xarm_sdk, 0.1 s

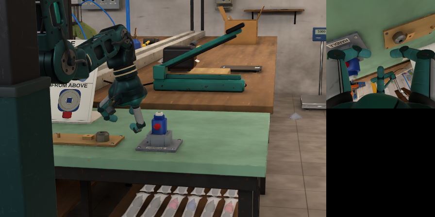R 481 -48 73, 50 24 -83, 49 71 50, 48, tips 0 -32 136, 28 16 137, -28 16 136. Base. Camera -844 -527 393, 94 27 -20, 27 -96 -2
arm.set_servo_cartesian([481.1, -47.7, 73.4, 148.9, 13.8, 136.9])
arm.set_gripper_position(276)
arm.move_thumb(0.0, -32.4, 136.3)
arm.move_index(28.0, 16.2, 136.5)
arm.move_middle(-28.0, 16.2, 136.5)
base.move(0.0, 0.0, 0.0)

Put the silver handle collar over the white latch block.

arm.set_servo_cartesian([490.1, -28.0, 72.1, 162.9, 13.5, 154.8])
arm.set_gripper_position(277)
arm.move_thumb(0.0, -32.3, 137.1)
arm.move_index(27.9, 16.5, 136.2)
arm.move_middle(-27.9, 16.5, 136.2)
base.move(0.1, 0.0, 0.0)
